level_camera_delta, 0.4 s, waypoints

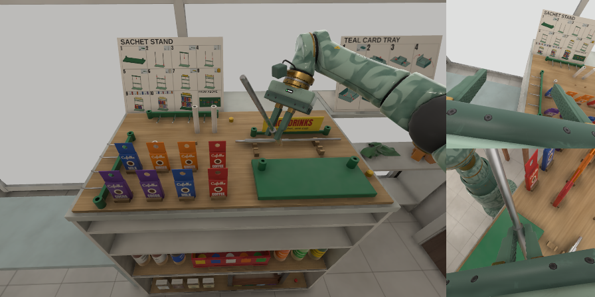R 130 322 410, -36 83 -42, -76 1 65, 15. L -448 91 247, -12 54 83, 99 8 9, 110. Base. Head -7 42. Camera 481, 0 68 74, 100 0 0

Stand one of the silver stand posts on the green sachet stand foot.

R486477493466541544485 L500500500
